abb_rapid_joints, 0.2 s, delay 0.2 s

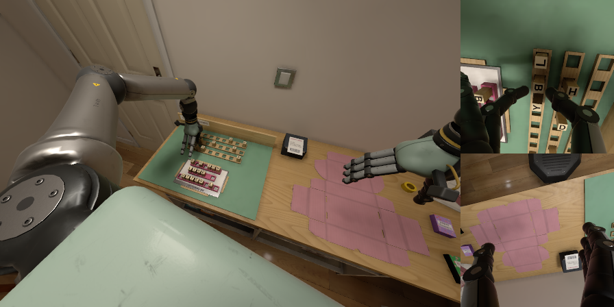R joints 143 41 -124 123 -73 34 76, 436 -212 376, 0 0 -100, 0 100 0, 126, tips 0 -75 145, 23 74 147, 0 74 147, -23 74 147. L joints 92 55 -119 74 -68 11 -61, 528 470 70, -9 -1 -100, 99 14 -9, 23, tips 0 21 145, 23 -100 132, 0 -20 147, -23 -100 131. Torso joints 795. Base. Head 28 53. Camera 121 36 714, 53 28 -80, 47 -88 0
T_ROB_R: MoveAbsJ [143.2,40.7,-123.8,122.8,-72.8,34.4,75.5], vmax, fine, tool0;
T_ROB_R: g_MoveTo 126.1;
T_ROB_R: Set_thumb [0.0,-75.3,145.1];
T_ROB_R: Set_index [23.0,73.6,146.7];
T_ROB_R: Set_middle [0.0,73.6,146.7];
T_ROB_R: Set_ring [-23.0,73.6,146.7];
T_ROB_L: MoveAbsJ [91.7,54.5,-119.4,73.9,-67.6,10.6,-61.3], vmax, fine, tool0;
T_ROB_L: g_MoveTo 23.4;
T_ROB_L: Set_thumb [0.0,21.1,145.3];
T_ROB_L: Set_index [23.0,-99.8,131.7];
T_ROB_L: Set_middle [0.0,-20.0,146.7];
T_ROB_L: Set_ring [-23.0,-100.0,131.5];
Set_torso [795.5];
Set_base [0.0,0.0,0.0];
Set_head [27.9,52.6];

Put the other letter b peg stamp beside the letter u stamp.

T_ROB_L: MoveAbsJ [90.0,53.7,-119.5,72.4,-66.0,10.7,-62.1], vmax, fine, tool0;
T_ROB_L: g_MoveTo 17.2;
T_ROB_L: Set_thumb [0.0,16.6,145.3];
T_ROB_L: Set_index [23.0,-103.4,128.2];
T_ROB_L: Set_middle [0.0,-16.5,146.7];
T_ROB_L: Set_ring [-23.0,-103.0,129.5];
Set_base [-0.1,0.1,0.0];
